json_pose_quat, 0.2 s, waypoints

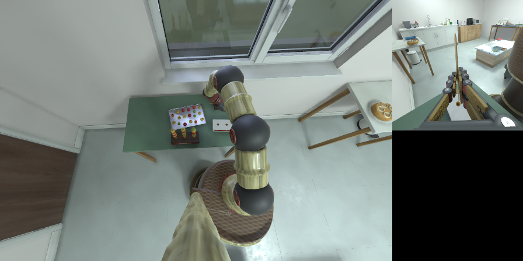R 530 -19 197, -32 -88 -35, -94 34 -1, 4. Base. Camera 36 205 1083, 35 6 -93, 18 -98 0
{"arm": {"position": [0.530, -0.019, 0.197], "rotation": [0.467, 0.469, -0.673, 0.330], "gripper": 0.004}, "base": [0.000, 0.000, 0.000]}

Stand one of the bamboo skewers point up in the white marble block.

{"arm": {"position": [0.533, -0.018, 0.194], "gripper": 0.000}}
